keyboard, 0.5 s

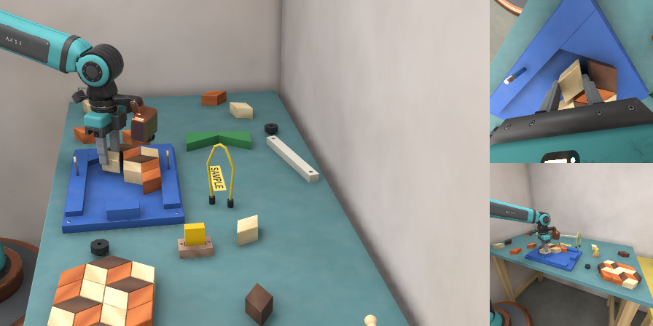R -324 701 1464, 0 100 0, 36 0 93, 41. Base. Camera 757, 0 44 90, 100 0 0

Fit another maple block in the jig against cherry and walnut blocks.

> f1 s1 z15
